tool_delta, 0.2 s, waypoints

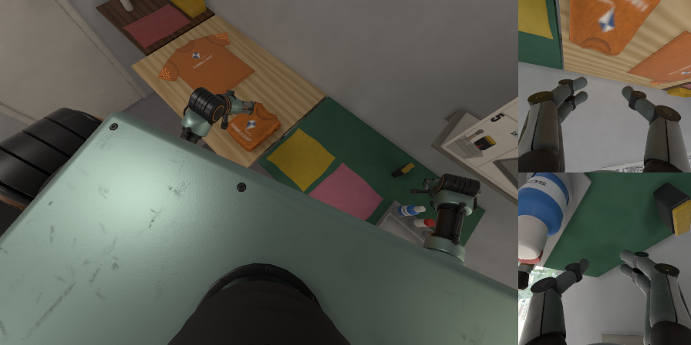R 696 695 132, 51 85 7, 2 -9 100, 44, tips 0 -31 146, 12 30 147, -12 30 147. L -65 542 458, 30 71 64, -90 0 43, 50, tips 0 34 146, 12 -33 147, -12 -33 147. Base. Camera 817, 0 95 31, 100 0 0

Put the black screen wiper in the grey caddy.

R529551499482487470501t500500500i500501500m500500500 L500500499500500500500t500500500i500500500m500500500 B500500500
